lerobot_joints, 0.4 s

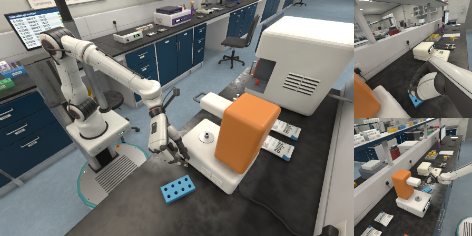R joints -20 5 112 -80 49 140, 713 87 163, 67 22 -71, 30 -95 0, 0, tips 21 60 177, 23 87 178, 8 63 94, -15 59 84, -31 58 76. Torso joints 432. Camera 921 -194 703, -48 55 -68, 77 64 -2
{"j1.pos": -19.8, "j2.pos": 5.1, "j3.pos": 112.4, "j4.pos": -80.3, "j5.pos": 49.2, "j6.pos": 140.0, "grip.pos": 0, "thumb_x.pos": 20.7, "thumb_y.pos": 60.0, "thumb_z.pos": 176.6, "index_x.pos": 23.0, "index_y.pos": 87.0, "index_z.pos": 177.9, "middle_x.pos": 8.4, "middle_y.pos": 62.9, "middle_z.pos": 94.1, "ring_x.pos": -14.5, "ring_y.pos": 59.3, "ring_z.pos": 83.9, "little_x.pos": -30.6, "little_y.pos": 57.8, "little_z.pos": 76.1, "t1.pos": 432.3}

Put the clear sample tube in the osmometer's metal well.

{"j1.pos": -31.4, "j2.pos": 6.1, "j3.pos": 106.3, "j4.pos": -80.1, "j5.pos": 66.4, "j6.pos": 136.1, "grip.pos": 0, "thumb_x.pos": 20.7, "thumb_y.pos": 64.9, "thumb_z.pos": 174.5, "index_x.pos": 23.3, "index_y.pos": 83.0, "index_z.pos": 176.9, "middle_x.pos": 9.4, "middle_y.pos": 62.9, "middle_z.pos": 94.1, "ring_x.pos": -14.9, "ring_y.pos": 59.8, "ring_z.pos": 83.5, "little_x.pos": -29.9, "little_y.pos": 57.7, "little_z.pos": 76.0, "t1.pos": 432.2}
